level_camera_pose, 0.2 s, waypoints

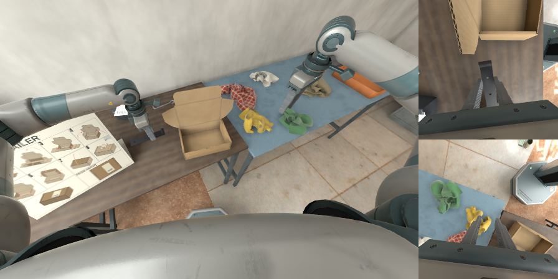R 320 415 429, -2 100 5, -80 2 -60, 40. L -286 575 402, 0 100 1, 41 1 -91, 34. Base. Head -6 57. Camera 678, 0 84 54, 100 0 0
R580604357498600505420502440040 L428644351500600501541501409034 B500500500 E500500

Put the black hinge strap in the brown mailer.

R580604357499600504421502439040 L458640338500600500539500408000
